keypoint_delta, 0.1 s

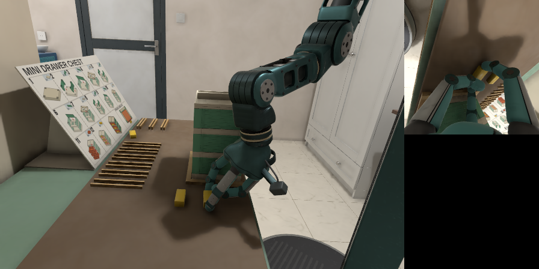R 49 319 423, -46 89 1, -89 -46 2, 38, tips 0 18 126, 27 16 155, -29 17 155. Base. Camera 345, 2 38 93, 100 -5 0

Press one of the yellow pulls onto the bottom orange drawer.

R499502500488494501514508500t500500500i485491495m511493497 B500500500
